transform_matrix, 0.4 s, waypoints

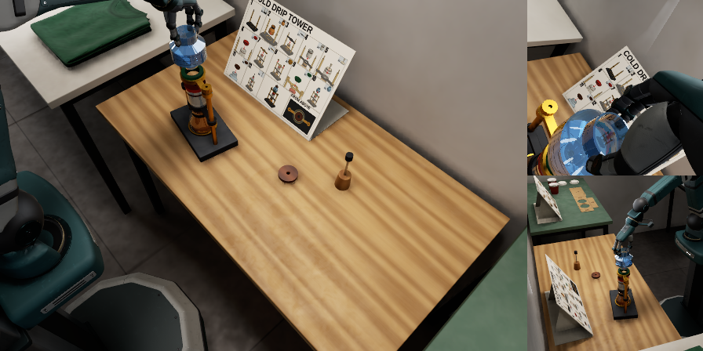R 599 187 362, 0 0 -100, 95 30 0, 46, tips 16 14 125, 24 75 125, 6 76 126. Base. Camera 155 -549 966, 39 41 -82, 72 -69 0
matrix: -0.305 0.952 0.001 0.599 0.952 0.305 -0.002 0.187 -0.002 0.000 -1.000 0.362; gripper: 0.046; thumb: 0.016 0.014 0.125; index: 0.024 0.075 0.125; middle: 0.006 0.076 0.126
base: 0.000 0.000 0.000

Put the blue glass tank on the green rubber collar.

matrix: -0.330 0.944 -0.005 0.599 0.944 0.329 -0.020 0.188 -0.018 -0.011 -1.000 0.351; gripper: 0.031; thumb: 0.017 0.035 0.121; index: 0.023 0.065 0.123; middle: 0.006 0.065 0.123
